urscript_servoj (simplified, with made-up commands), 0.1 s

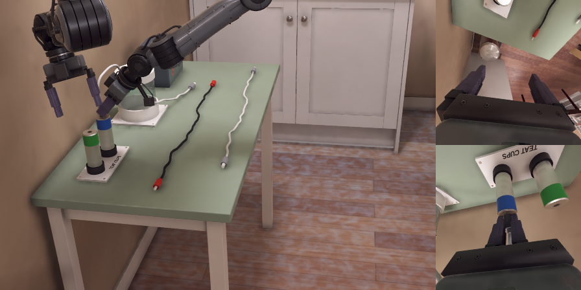R joints -14 12 -65 85 28 -27 5, 230 69 935, 53 38 -75, -58 82 0, 16. L joints -47 10 -13 128 17 -100 141, 78 218 1046, -36 0 -93, -59 -77 23, 94. Torso joints 742. Base. Camera -1232 821 1678, 69 -55 -48, -64 -76 -5
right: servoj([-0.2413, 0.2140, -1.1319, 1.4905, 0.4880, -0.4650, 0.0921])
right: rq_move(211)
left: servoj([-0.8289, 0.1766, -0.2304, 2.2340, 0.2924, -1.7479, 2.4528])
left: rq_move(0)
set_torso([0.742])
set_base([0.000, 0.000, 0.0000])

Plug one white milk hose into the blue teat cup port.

right: servoj([-0.2412, 0.2126, -1.1286, 1.4886, 0.4808, -0.4755, 0.0959])
right: rq_move(151)
left: servoj([-0.8289, 0.1763, -0.2305, 2.2330, 0.2924, -1.7471, 2.4525])
set_base([0.000, 0.000, 0.0001])
